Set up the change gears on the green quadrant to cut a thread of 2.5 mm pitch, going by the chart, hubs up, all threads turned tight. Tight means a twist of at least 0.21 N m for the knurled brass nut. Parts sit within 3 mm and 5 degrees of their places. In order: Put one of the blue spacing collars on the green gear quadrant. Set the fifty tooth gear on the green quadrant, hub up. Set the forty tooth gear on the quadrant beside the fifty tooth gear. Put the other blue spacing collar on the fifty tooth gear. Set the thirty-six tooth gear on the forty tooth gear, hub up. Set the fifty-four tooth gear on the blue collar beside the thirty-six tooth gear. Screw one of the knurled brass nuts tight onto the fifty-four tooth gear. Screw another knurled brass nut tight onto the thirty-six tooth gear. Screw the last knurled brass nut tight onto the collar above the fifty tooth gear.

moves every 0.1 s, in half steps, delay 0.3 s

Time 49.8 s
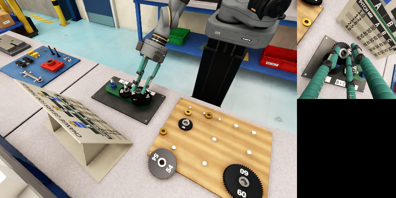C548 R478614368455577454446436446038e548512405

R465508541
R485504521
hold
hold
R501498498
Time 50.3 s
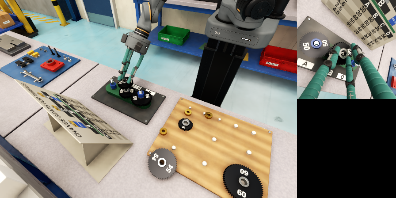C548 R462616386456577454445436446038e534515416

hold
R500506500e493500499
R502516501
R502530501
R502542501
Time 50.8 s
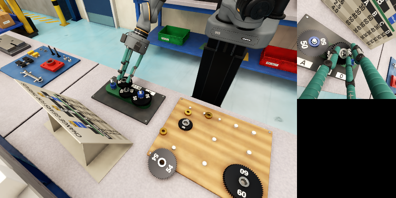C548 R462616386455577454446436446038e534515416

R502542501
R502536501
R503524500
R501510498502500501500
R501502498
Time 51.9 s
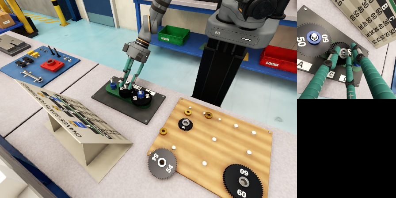C548 R462627387454576455446436446038e531524417

hold
hold
hold
hold
R501478498
R504456493
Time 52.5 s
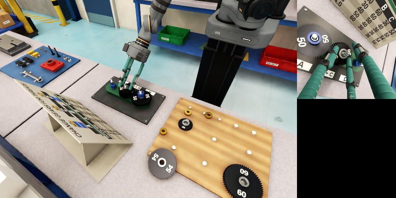C548 R462627387454576455446436446048e531524416

R516448466
R529454438500498497500
R538472414502494491500
R542492407504490485500
R542502404505484481500
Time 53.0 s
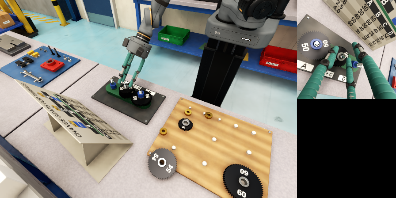C548 R464618382454576455446435446048e534518414

R542502404507480477500
R544502404503478474500
R546500405503476474500
R546500405502478479500
R545502407502480486500
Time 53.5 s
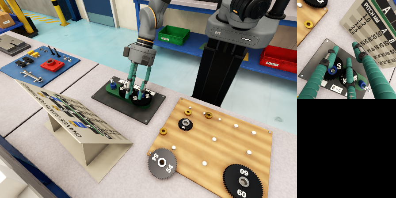C548 R476616357473585454444447436048e534510400

R546504405500482494500
R544504404500484503500
R543508405499484507500
R542514410498486509500
R539522413498486509500
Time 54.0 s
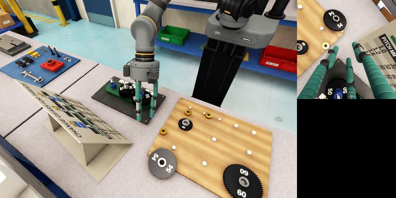C548 R488617332494588454451457424048e529511387

R536528417501486508500
R532540425501486508500
R526550438501486508500
R516552459499488507500
R507544477498492506500
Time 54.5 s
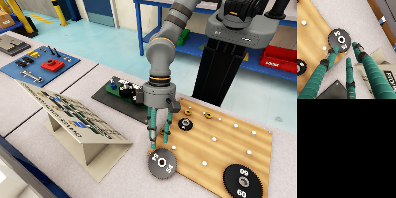C548 R499623308494588454465455418048e536518372

R501524493499496504500
hold
hold
hold
R498518493498500499500
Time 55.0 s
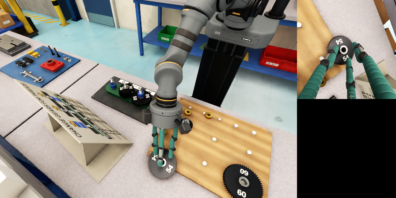C548 R502633300493588454475453415048e537528364

R496534486
R496536483500500497500
R496530486500500497483
R499518492
R500508497
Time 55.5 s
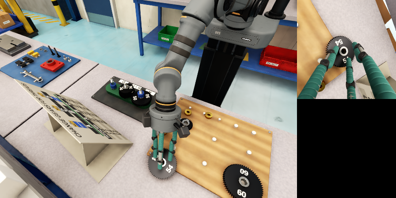C548 R502639298494588453474453415048e536533363

hold
hold
hold
hold
hold
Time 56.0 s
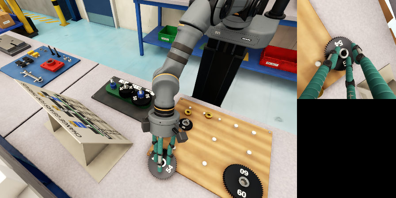C548 R501641297495588453474453416038e535536362

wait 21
R498480499
R498454499499502502500
R495422503499510504500
R491408516499518504500
R482416534500528506500
R472430549501534508500
R463446566501536508500
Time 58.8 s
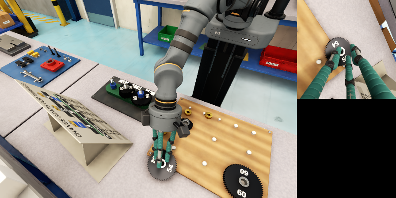C548 R501630298491588453470452417031e537528363

R456462580501536508500
R448480592501538508500
R446494595499538507500
R446502598499538507500
R446504601501536508500
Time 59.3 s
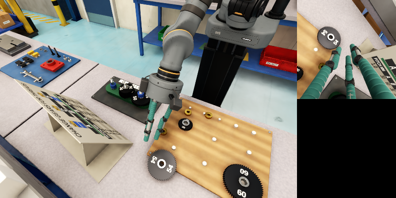C548 R491614314470586458450448430031e544511372

R448504602500532506500
R446506601499526504500
R445506600498514506500
R447504597498506506500
R449502598497502503500
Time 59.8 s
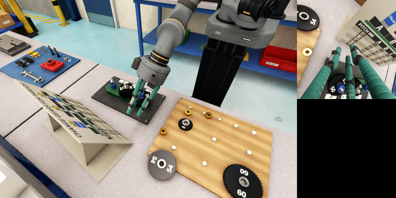C548 R476613339454583468434444450031e547510381

R444502597497500503500
R444502594496500505500
R447502594496502505500
R448500592495500503500
R444500594495500503500
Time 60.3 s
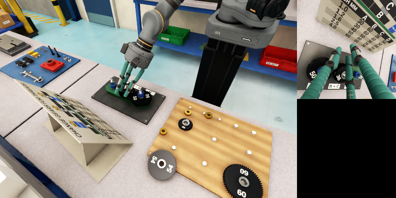C548 R462614365450580468434440454031e545519396

R444502594
R449504588497500503500
R460508569
R475512545
R488508521
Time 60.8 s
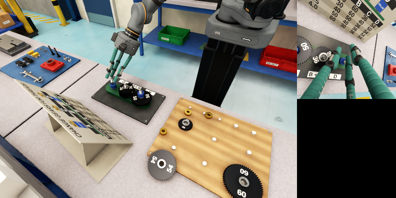C548 R447614390447577465436437457031e536525412

hold
hold
hold
R511500481500502500517
R525502458
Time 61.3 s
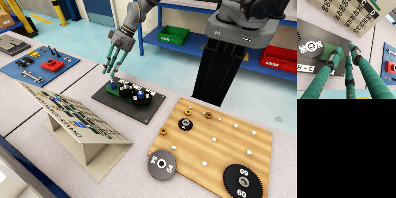C548 R442616398447577464437436457031e531529419

R540502431500500500500
R548500415
R552500408504496498500
R553502406507490495500
R551502405509484492500
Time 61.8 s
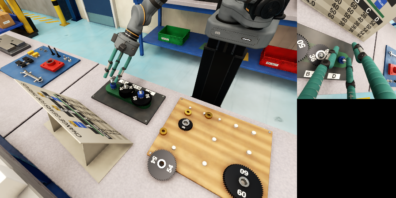C548 R448616388447576464436436458048e536528414

R551504405511482491500
R552502408511482491500
R552500408511480491500
R553500406511480491500
R553502406511480491500
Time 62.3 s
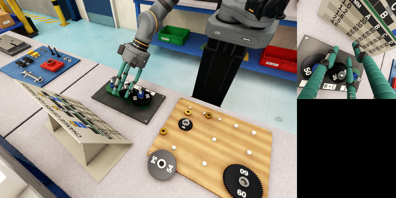C548 R463617362455582464439442446048e541522399

R553502406509478489500
R553502406508478491500
R553502406506478490500
R554504405506478490500
R552510408505480491500
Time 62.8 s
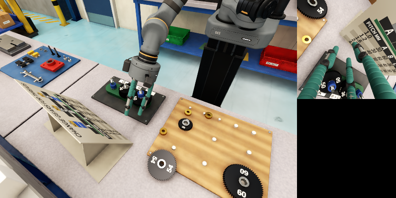C548 R477617337469589466446454429048e541515384

R551516412505478491500
R550520416503478490500
R547528419503478490500
R543544427502478491500
R536554439502478491500
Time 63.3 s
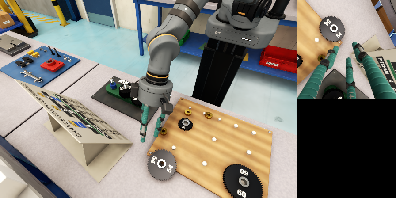C548 R491620313484593467458463417048e542519371

R525554461499482492500
R511546481498486493500
R502526494
hold
hold
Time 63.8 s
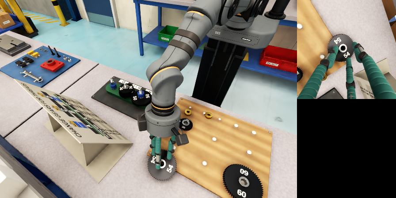C548 R501632298498595469471470409048e538535360

R500516494
R498532490497500500500
R499540489
R498532490497500503496
R501518493
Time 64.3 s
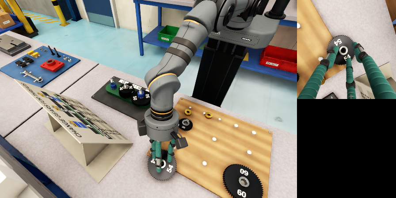C548 R501636297499595468473469409048e537539359

R503506497
hold
hold
R500504500
R500504500500500497486
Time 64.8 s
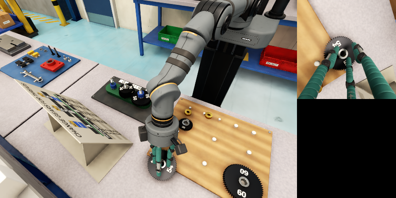C548 R501642295498594467473467409044e537545358

hold
R502506501
hold
hold
hold
hold
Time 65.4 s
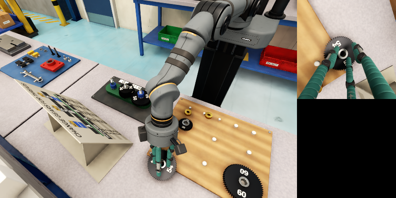C548 R501642295498594467473467409044e536545358

hold
hold
hold
hold
hold
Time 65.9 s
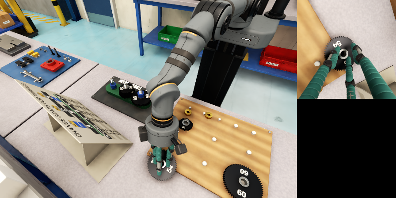C548 R501642295498594467473467409037e536545358

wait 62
R500494500
R500480500500500500500
R499464502496500502500
R496450505492500506500e515454510
R499452510491500508500e521454512
R502462507492500506500
R500478506
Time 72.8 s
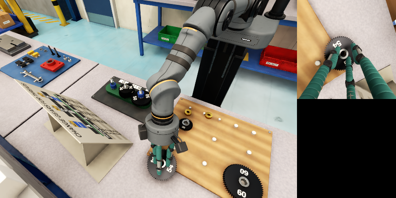C548 R500638295497594465473465410037e537542359

hold
hold
R502494501
hold
hold
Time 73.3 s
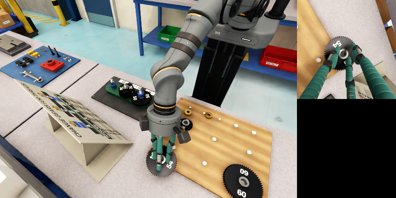C548 R500633296494592461475460412037e540534361

hold
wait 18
R502470501
R499444504
R489424519499504502500
R479422540499508502500
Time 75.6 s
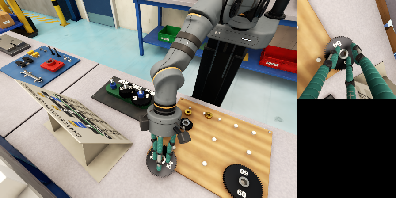C548 R501632296494592461475461412037e540534361

R463436563497512503500
R453456581497516503500
R448474592500518503500
R447484597500518503500
R447492597500518503500
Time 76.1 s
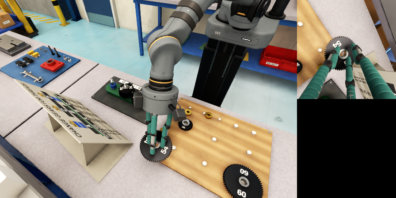C548 R495616306489591460469458414037e542521368

R445496600497518503500
R445496600499516502500
R445496600500516503500
R446496598500518503500
R446496601497518503500
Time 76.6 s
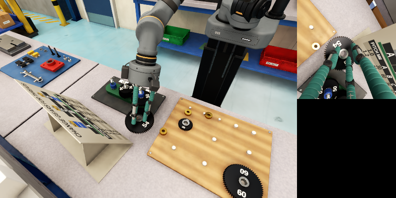C548 R480614331480590460457455422037e538514381

R446494601497518503500e485500552
R446494598499518502500e483506548
R447496597499518502500e480504549
R446496598499518504500e474504549
R446496598497518503500
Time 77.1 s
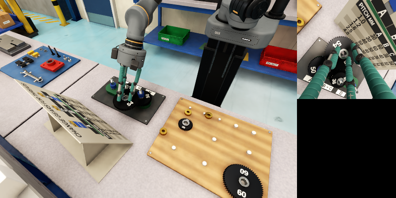C548 R465614358471588463446453430037e532514395

R446494598497518503500
R449496598499518502500
R450498594499516502500
R459502573499514502500
R474506549500512503500
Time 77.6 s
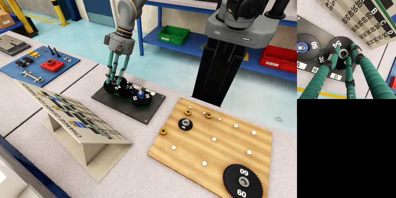C548 R449615384464587466436451441037e525516409

R490502521
hold
hold
R504504501
R504516501500502500500
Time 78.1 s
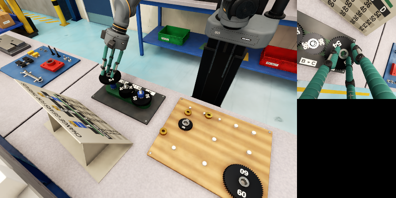C548 R441616398460586470431450448037e519519417

R504530501
R503536500
R503530503
R503520503
R503516500
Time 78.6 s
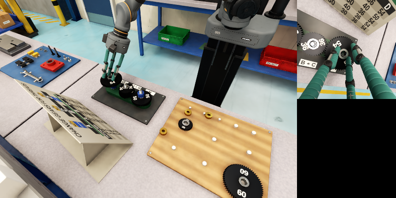C548 R442622397460586470431450448037e518522417

R504514498
hold
hold
hold
R501496498498498499510
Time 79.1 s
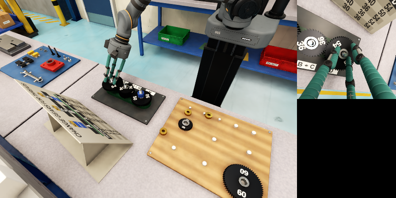C548 R442628398459586470431449449037e517527417

R501494498
hold
R503500500
hold
hold
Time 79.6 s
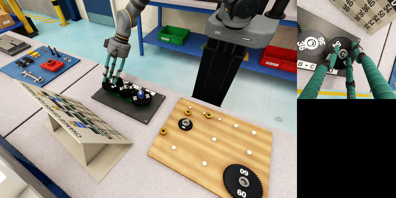C548 R442627398460586469431450448047e517527417

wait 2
R507478498500500500496
R516456493
R548452480
R577464468503500500500
R594482459508490499500
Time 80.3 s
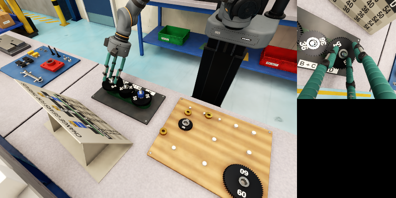C548 R443624397460586469431449448045e518525417

R601496457514480499500
R603504459520470501500
R603504459523462501500
R604502457525458498500
R604504457525458498500
